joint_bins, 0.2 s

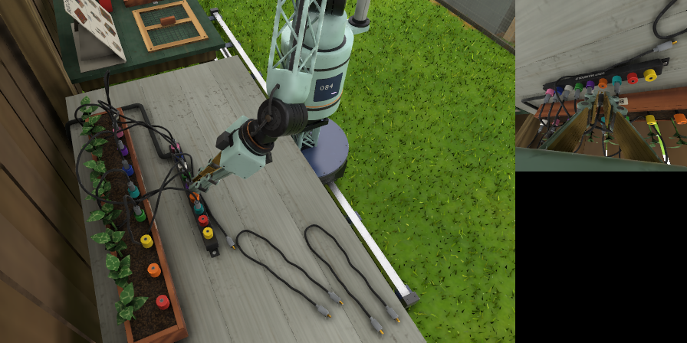R joints 38 42 105 -63 45 129, 533 -669 108, -28 -58 -77, 90 -44 0, 13. Torso joints 49. Camera 1154 -759 930, -57 24 -79, 40 92 0

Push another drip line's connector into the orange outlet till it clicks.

128 130 129 125 127 132 0 128
